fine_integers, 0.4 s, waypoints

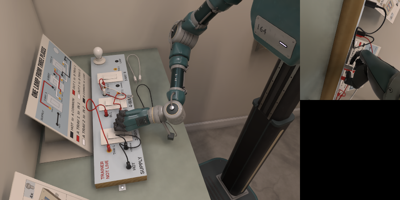R 473 -203 55, 36 -84 -40, 93 37 6, 12, tips 17 27 107, 19 66 108, 7 43 70, -10 40 61, -22 40 54. Base. Camera 609 394 787, -28 -63 -72, -92 39 1
47266,-20294,5479,11863,16730,-7039,1221,1721,2742,10665,1935,6632,10816,678,4292,6977,-968,4026,6101,-2209,3987,5436,0,0,0

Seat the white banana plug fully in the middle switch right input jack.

46617,-18766,6250,11940,16837,-6993,1211,1746,2773,10669,1782,6671,10816,579,4353,7376,-965,4021,6419,-2134,3912,5919,2,-2,-1
